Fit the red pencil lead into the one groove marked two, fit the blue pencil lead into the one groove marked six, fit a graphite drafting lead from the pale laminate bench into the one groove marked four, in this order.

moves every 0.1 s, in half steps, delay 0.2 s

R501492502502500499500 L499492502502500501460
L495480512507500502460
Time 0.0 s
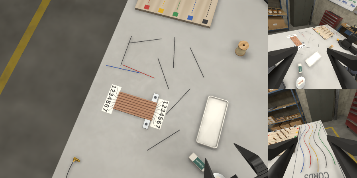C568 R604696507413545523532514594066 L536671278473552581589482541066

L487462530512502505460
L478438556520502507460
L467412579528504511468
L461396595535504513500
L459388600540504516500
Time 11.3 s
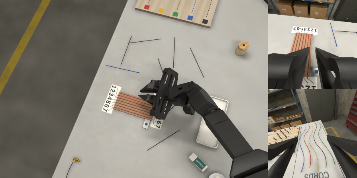C568 R604696507414545523532514594066 L491722343428563528537501593014

L486500580500490494500
L490518563502494493500
L492524541
L495522526505498497500
L495510514
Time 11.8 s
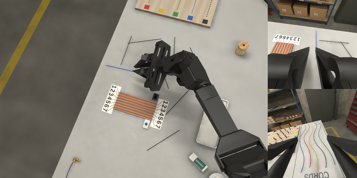C568 R604696507414545523532514594066 L488722358427565522530502595014

hold
hold
hold
L495478505
hold
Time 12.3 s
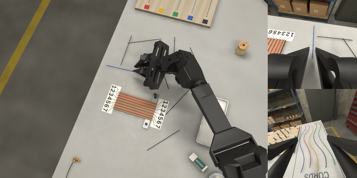C568 R604696507414545523532514594066 L488728361429567522530501595014

L495480505505500503496
L500490508505502503500
L505504509503502503500
L507512511502504501500
L507516511
L505508509
hold
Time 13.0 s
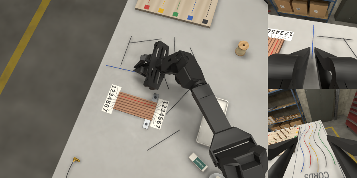C568 R604696507414545523532514594066 L488729361428566522530501595009

L502492506
hold
hold
L502492506
L501496504
L501498504
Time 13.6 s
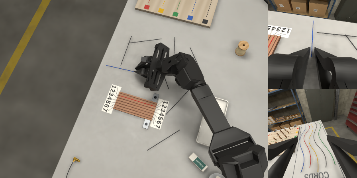C568 R604696507414545523532514594066 L488732362429567522531501595009

hold
hold
hold
hold
L499488504502502501497
hold
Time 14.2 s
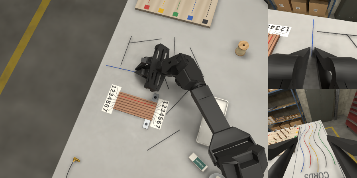C568 R604696507414545523532514594066 L488733362429566523531501595009

hold
L499486504502500501497
hold
hold
L498440509510500506500
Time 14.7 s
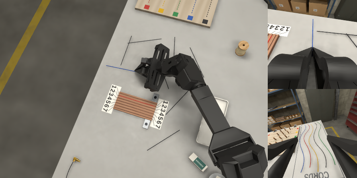C568 R604696507414545523532514594066 L488734362429566523531500595001

L495396512517500508500
L495360505521500509500
L497332495523502510500
L502334470521504509500
L512362443515506508500
L524398419508508506500
L532422404503510503500
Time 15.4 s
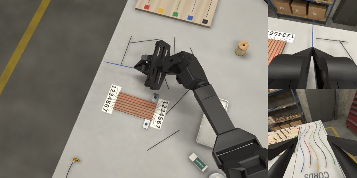C568 R604696507414545523532514594066 L489723360428564526532497595001

L536442397501512502500
L537460393498512501500
L534480394500510500500
L529496401500510500500
L520514422499508498500
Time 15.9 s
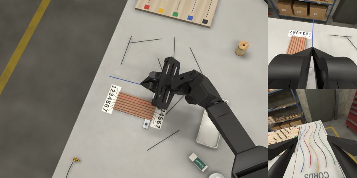C568 R604696507414545523532514594066 L496720339430566528538501593001

L513522447498506499500
L504518470499504498500
L500506485502504499500
L498496494
L498490499
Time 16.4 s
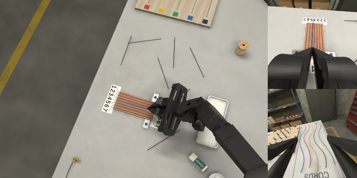C568 R604696507414545523532514594066 L500728326433569527541504591001

hold
hold
L494490502
L490494503
L490498501
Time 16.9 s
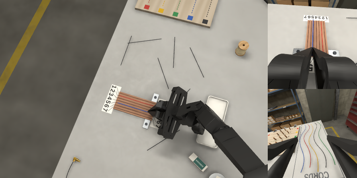C568 R604696507414545523532514594066 L500730325433569528542504591001

L490500501
hold
hold
hold
L498496501
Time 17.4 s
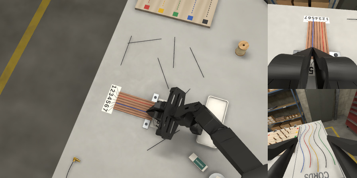C568 R604696507414545523532514594066 L498731325433569528542503591001

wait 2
L496502501
L496506501
L494508500
hold
L496502501
hold
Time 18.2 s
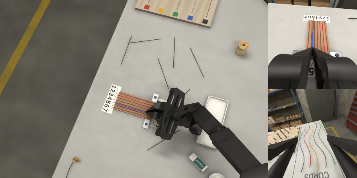C568 R604696507414545523532514594066 L498732325433569529542503591001

L498498501
hold
hold
L494498500
L492500500
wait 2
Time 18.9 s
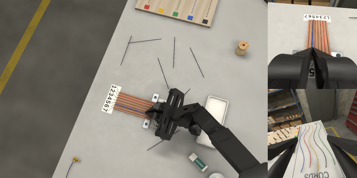C568 R604696507414545523532514594066 L498733325433569528542503591001

L496496501
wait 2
L496460507507500504500
L497434511512500505500
L503436505510500506500
L510444499507500504500
L514454496505500503500
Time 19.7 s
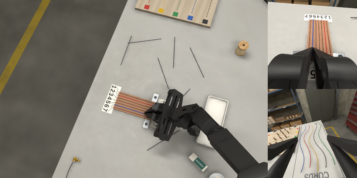C568 R604696507414545523532514594066 L497733325433569528542503591001

L510462497
hold
hold
hold
L502462506
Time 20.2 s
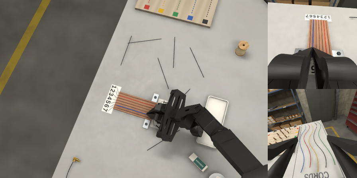C568 R604696507414545523532514594066 L499732324433569528542504591001

L503466505
L503466505
hold
hold
hold
L502468506
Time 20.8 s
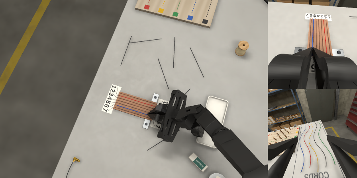C568 R604696507414545523532514594066 L499732324433569528542503591001

L503470505
hold
hold
hold
hold
L497470505
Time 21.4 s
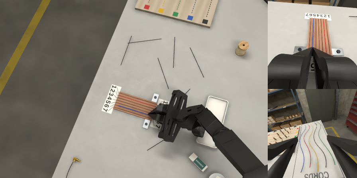C568 R604696507414545523532514594066 L500732324433569529542503591001

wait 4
L495470505
L493472506
hold
hold
hold
L490478511
L487484514
L487490514
L489494513504502501500
L491496513
hold
hold
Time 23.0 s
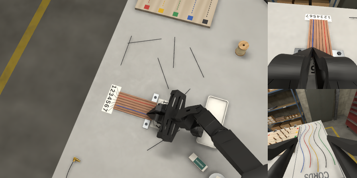C568 R604696507414545523532514594066 L499733324433568529542503591001

L494486510
hold
hold
L494486510504500501510
L494486510504500501509
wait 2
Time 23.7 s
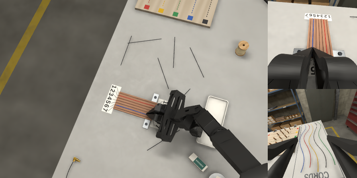C568 R604696507414545523532514594066 L499733324433568529542503591003

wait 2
L494448516511500503505
L491414519518498506500
L490390515523488508500
L486376508527476509500
L488400493522464506500
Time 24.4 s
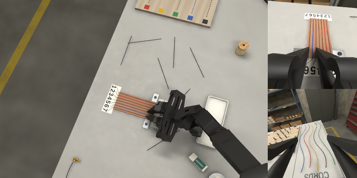C568 R604696507414545523532514594066 L499733325433569529542502591014

L493436481517456502500
L499454473512452499500
L502460470512450499500
L508464467510450499500
L513470465508450498500
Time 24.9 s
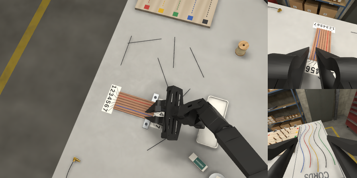C568 R604696507414545523532514594066 L497723320426566516517495598014

L519476464505450497500
L525482462503450495500
L531490461501450496500
L535496462501450496500
L534506464499454496500
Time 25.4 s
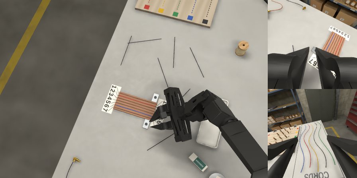C568 R604696507414545523532514594066 L500721313426567495486493599014

L530514467499462496500
L518522474499474496500
L508524483499484498500
L500518492
hold
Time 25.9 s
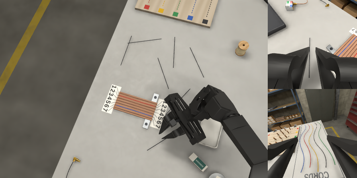C568 R604696507414545523532514594066 L506724304434570472457495590014

hold
hold
hold
L498512501
L501528504
L501536504
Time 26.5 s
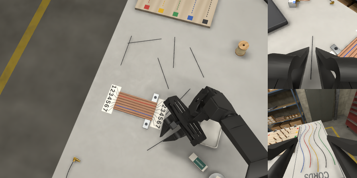C568 R604696507414545523532514594066 L506727303435570470455496589014

L502534506500502500500
L501524504
L501516504
L501508502
hold
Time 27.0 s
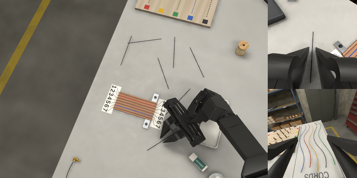C568 R604696507414545523532514594066 L506733304435570470455496589014

L501500502
hold
hold
L501500502502502499497
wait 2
L499500502502500499497
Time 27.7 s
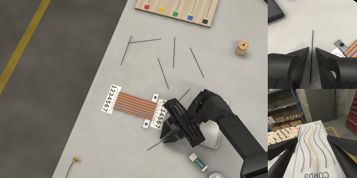C568 R604696507414545523532514594066 L506734304435570470455496589013

hold
L499500502502500499497
hold
L499500502502500499497
hold
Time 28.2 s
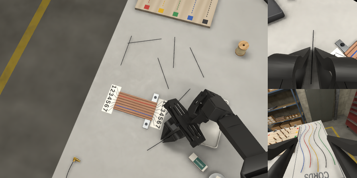C568 R604696507414545523532514594066 L507734304435570470455497589009

L499500502502500499497
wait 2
L496472509509500502500
L493442519518502504500
L484412533522510504500
L474384550526520503500
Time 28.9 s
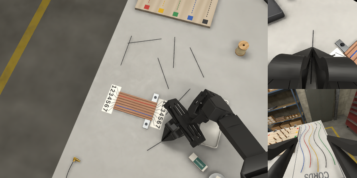C568 R604696507414545523532514594066 L507734304435570470455497589001

L465386563521532503500
L462402572517542502500
L462430574511546501500
L462450572504548501500
L463456570502548501500
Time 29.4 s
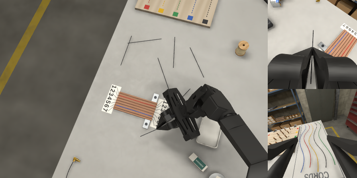C568 R604696507414545523532514594066 L503724312432572486472492596001

L460462569501550504500
L462468566499550504500
L462476566496550507500
L461488562494548508500
L462500558492548510500
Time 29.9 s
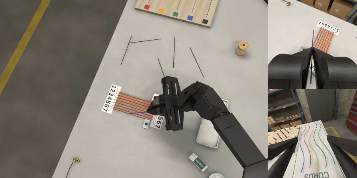C568 R604696507414545523532514594066 L497720324432573506505496600001

L465516547494544508500
L468528535493538506500
L473534524495526505500
L479532514499516504500
L486520508
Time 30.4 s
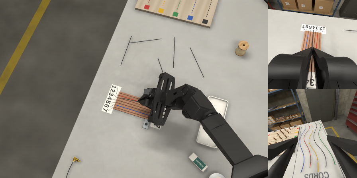C568 R604696507414545523532514594066 L491725332433572521535504594001

L491508505502504501500
L496500501
hold
hold
L496502499
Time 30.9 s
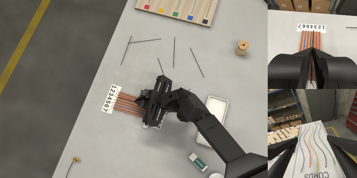C568 R604696507414545523532514594066 L489729333434571524539505592001

L493510496
L493514496
L493512496
hold
L496500499
hold
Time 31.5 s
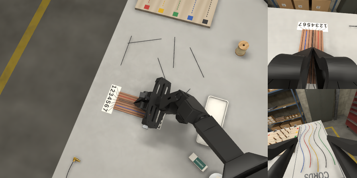C568 R604696507414545523532514594066 L488732332434571524539505592001

hold
L496500499
L494504500
L494504500
L496502499
hold
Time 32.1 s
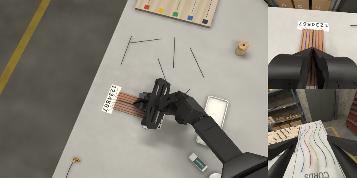C568 R604696507414545523532514594066 L488733332434571524539505592001

hold
L498496501500500500510
L498496501500500500508
hold
hold
hold
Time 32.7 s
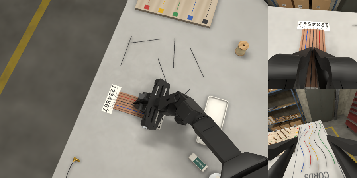C568 R604696507414545523532514594066 L487733332434571524539505592009

hold
L496450509511500503500
L493412514517500508500
L493402514519500507500
hold
L494422510
hold
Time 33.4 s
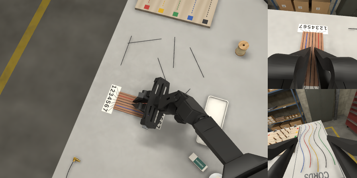C568 R604696507414545523532514594066 L487729333433569526539503592008

L496440507512502505540
L504410515517504508540
L514376521522506511540
L524346527526508512540
L532334527526508514539
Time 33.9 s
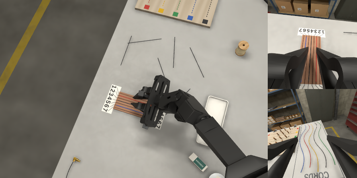C568 R604696507414545523532514594066 L487726333432568528539501592022

L535332522526508514500
L538338517526508514500
L536348509526508512500
L530364504523506510500
L521392501
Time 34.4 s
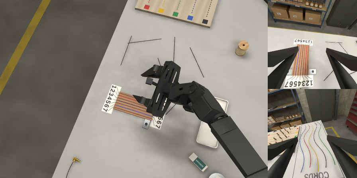C568 R604696507414545523532514594066 L493704338430560540544492589065

hold
hold
hold
L503448497
hold
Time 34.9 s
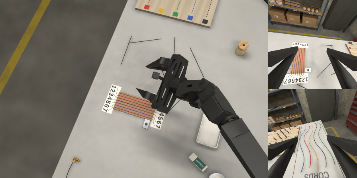C568 R604696507414545523532514594066 L496695339430556544546489588066

hold
hold
hold
hold
hold
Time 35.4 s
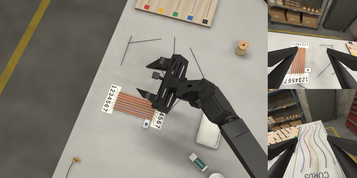C568 R604696507414545523532514594066 L496695339430556544546489588066

hold
hold
hold
hold
hold
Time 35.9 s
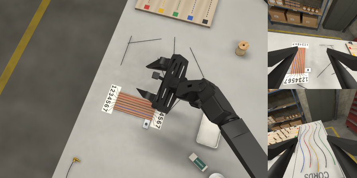C568 R604696507414545523532514594066 L496695339430556544546489588066

done
